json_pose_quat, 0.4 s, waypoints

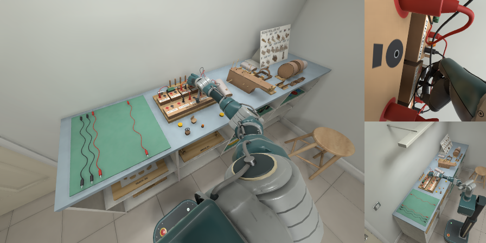R 692 -581 871, 43 -74 -52, 87 49 3, 0, tips 16 36 106, 18 56 109, 6 45 63, -10 43 56, -22 42 51. Base. Head -36 52. Camera 111 -47 1397, 51 -36 -78, -58 -81 0
{"arm": {"position": [0.692, -0.581, 0.871], "rotation": [0.431, 0.447, 0.747, -0.236], "gripper": 0.000, "thumb": [0.016, 0.036, 0.106], "index": [0.018, 0.056, 0.109], "middle": [0.006, 0.045, 0.063], "ring": [-0.010, 0.043, 0.056], "little": [-0.022, 0.042, 0.051]}, "base": [0.000, 0.000, 0.000], "head": [-0.621, 0.901]}

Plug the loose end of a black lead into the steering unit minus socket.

{"arm": {"position": [0.690, -0.582, 0.856], "rotation": [0.427, 0.446, 0.750, -0.239], "thumb": [0.021, 0.059, 0.090], "index": [0.025, 0.033, 0.090], "little": [-0.021, 0.042, 0.051]}, "head": [-0.622, 0.902]}
